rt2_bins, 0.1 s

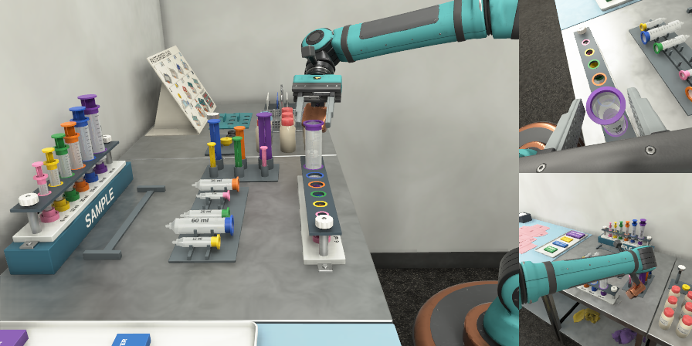R 513 -247 171, 43 68 -60, 85 -53 0, 54. Camera 941 641 430, -29 -88 -36, -94 33 -4

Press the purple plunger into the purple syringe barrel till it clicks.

0 130 119 132 117 135 128 130
